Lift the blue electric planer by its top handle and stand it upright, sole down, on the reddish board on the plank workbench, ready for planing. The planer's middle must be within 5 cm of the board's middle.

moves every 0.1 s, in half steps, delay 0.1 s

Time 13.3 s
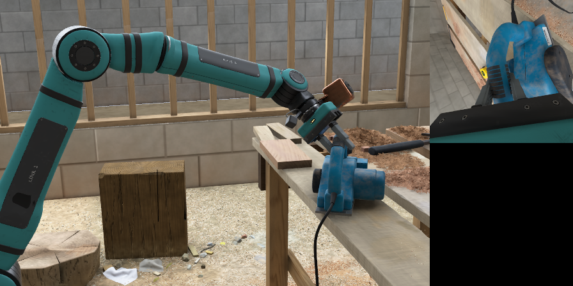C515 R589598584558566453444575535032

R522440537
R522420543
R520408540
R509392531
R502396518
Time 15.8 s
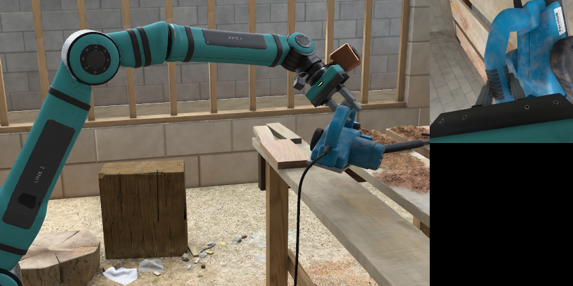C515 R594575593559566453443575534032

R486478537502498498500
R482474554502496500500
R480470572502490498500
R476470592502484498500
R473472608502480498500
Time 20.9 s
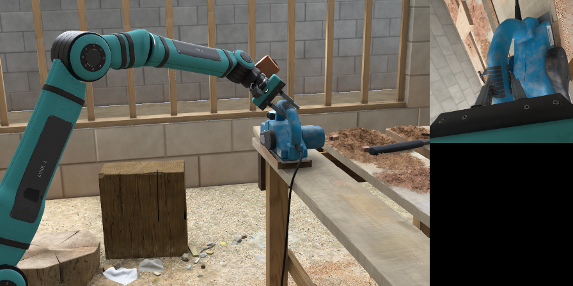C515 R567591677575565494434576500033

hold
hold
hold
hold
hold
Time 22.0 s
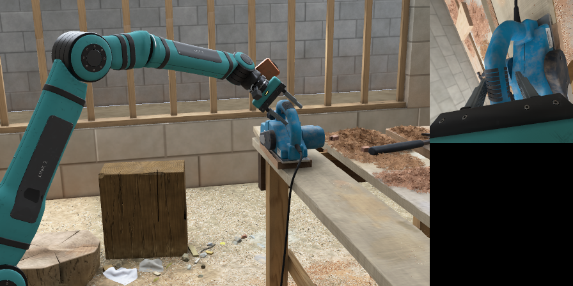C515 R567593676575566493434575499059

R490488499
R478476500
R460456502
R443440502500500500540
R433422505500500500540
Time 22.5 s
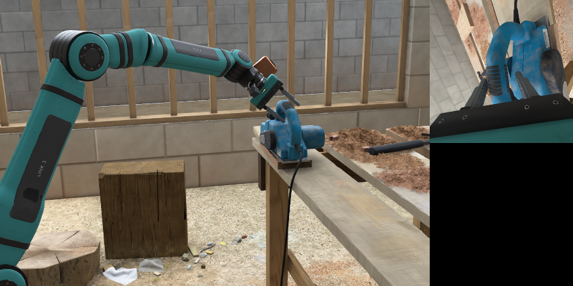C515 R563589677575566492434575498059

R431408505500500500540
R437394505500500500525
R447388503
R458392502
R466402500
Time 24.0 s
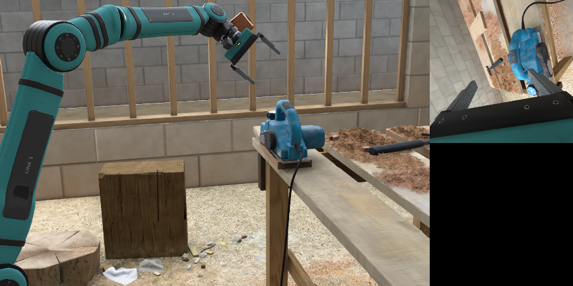C515 R545555679575566492434575498110

hold
hold
hold
hold
hold
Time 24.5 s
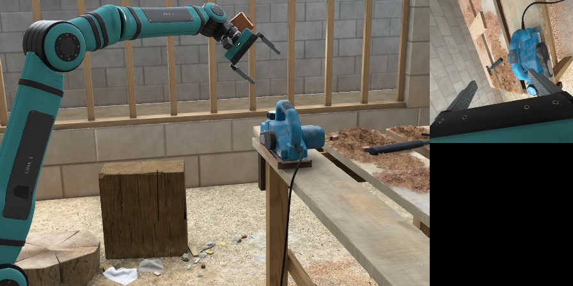C515 R545555679575566492434575498110

done
